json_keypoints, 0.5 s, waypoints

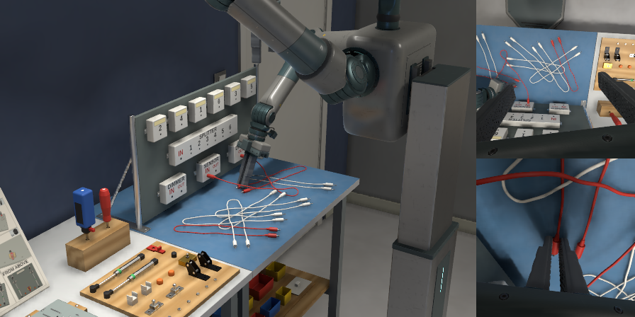R 563 -17 918, 12 34 -93, -94 33 1, 11. L 327 212 1469, 0 0 -100, -23 97 0, 128. Base. Camera -655 1761 1909, 53 -76 -38, -82 -57 -1
{"right": {"points": [548.6, -57.5, 1030.0, 577.3, -21.9, 917.9, 547.7, -11.4, 918.1]}, "left": {"points": [327.4, 211.9, 1589.4, 310.0, 284.1, 1469.5, 344.5, 140.2, 1469.2]}, "base": [0.0, 0.0, 0.000]}

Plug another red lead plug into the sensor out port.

{"right": {"points": [478.8, -40.5, 1144.7, 513.0, -12.0, 1032.7, 496.7, 0.2, 1032.7]}, "left": {"points": [327.1, 211.6, 1589.5, 309.7, 283.9, 1469.7, 344.2, 140.0, 1469.3]}}
